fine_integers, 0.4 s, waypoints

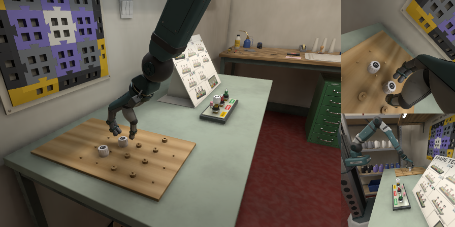R 640 -77 53, 0 0 -100, 99 -15 0, 38, tips 15 20 124, 24 73 125, 7 74 125. Base. Camera 316 395 375, 32 -85 -42, -93 -36 0
64047,-7685,5347,23841,20444,-50,3799,1494,2022,12394,2378,7281,12498,662,7359,12494,0,0,0

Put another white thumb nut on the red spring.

64750,-7778,2542,23859,20453,-75,3827,1487,2071,12393,2375,7287,12495,653,7285,12495,-3,0,-2
